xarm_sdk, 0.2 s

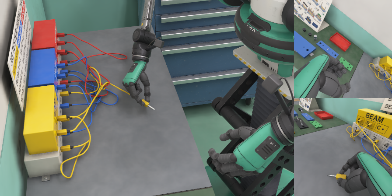R 367 -211 51, -15 47 -87, 96 28 -1, 1, tips 14 35 124, 17 59 125, 7 45 63, -10 43 56, -22 42 51. L 422 303 318, 14 -81 -57, -81 -42 40, 25, tips 15 -26 124, 21 -67 126, 4 -67 125, -12 -68 122, -27 -69 109. Base. Camera 805 795 939, -32 -71 -62, -90 43 -3
right.set_servo_cartesian([367.5, -210.7, 51.1, -179.2, -29.7, 105.7])
right.set_gripper_position(12)
right.move_thumb(13.5, 35.4, 123.7)
right.move_index(16.7, 58.7, 124.9)
right.move_middle(6.5, 44.9, 62.7)
right.move_ring(-9.9, 42.6, 55.8)
right.move_little(-21.7, 41.5, 51.3)
left.set_servo_cartesian([422.1, 303.2, 318.0, 144.8, -46.1, -35.7])
left.set_gripper_position(224)
left.move_thumb(15.3, -26.4, 124.3)
left.move_index(21.0, -66.5, 125.6)
left.move_middle(4.1, -66.9, 125.4)
left.move_ring(-12.4, -67.6, 121.6)
left.move_little(-27.4, -69.4, 109.4)
base.move(0.0, 0.0, 0.0)

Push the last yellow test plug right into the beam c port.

right.set_servo_cartesian([371.0, -196.5, 52.9, -179.3, -30.4, 103.7])
right.set_gripper_position(0)
right.move_thumb(19.4, 51.0, 118.8)
right.move_index(18.2, 45.0, 119.6)
right.move_middle(6.5, 45.1, 63.1)
right.move_ring(-9.9, 43.0, 55.3)
right.move_little(-21.0, 40.7, 52.0)
left.set_servo_cartesian([421.8, 303.9, 318.0, 144.8, -46.2, -35.7])
left.set_gripper_position(227)
left.move_middle(4.1, -67.3, 125.4)
left.move_ring(-12.4, -67.5, 121.7)
left.move_little(-27.3, -69.8, 109.4)
base.move(0.2, 0.1, 0.0)
